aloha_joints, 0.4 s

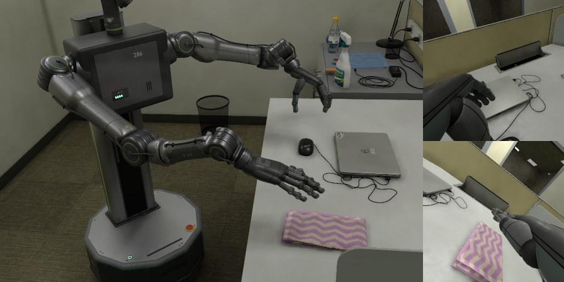R joints 64 -8 52 20 -61 -17, 856 124 853, 19 17 -97, 73 63 26, 31, tips 66 123 89, 31 166 121, 5 179 124, -20 166 123, -43 136 112. L joints 16 70 123 46 -85 82, 596 511 934, 29 -24 -93, -74 -67 -5, 90, tips 18 -2 148, 25 -110 149, 5 -109 149, -15 -111 145, -32 -108 129. Torso joints 608. Camera 1621 -595 1639, -74 47 -49, 57 82 -6
[0.287, 1.223, 2.145, 0.808, -1.492, 1.428, 0.78, 0.018, -0.002, 0.148, 0.025, -0.110, 0.149, 0.005, -0.109, 0.149, -0.015, -0.111, 0.145, -0.032, -0.108, 0.129, 1.113, -0.144, 0.908, 0.347, -1.062, -0.297, 0.28, 0.066, 0.123, 0.089, 0.031, 0.166, 0.121, 0.005, 0.179, 0.124, -0.020, 0.166, 0.123, -0.043, 0.136, 0.112, 0.608]

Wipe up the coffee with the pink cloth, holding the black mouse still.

[0.288, 1.218, 2.145, 0.804, -1.495, 1.425, 0.78, 0.018, -0.002, 0.148, 0.025, -0.110, 0.149, 0.005, -0.110, 0.149, -0.015, -0.111, 0.145, -0.033, -0.112, 0.127, 1.114, -0.144, 0.901, 0.348, -1.057, -0.298, 0.28, 0.066, 0.123, 0.089, 0.031, 0.167, 0.120, 0.005, 0.179, 0.125, -0.020, 0.166, 0.122, -0.044, 0.138, 0.111, 0.567]
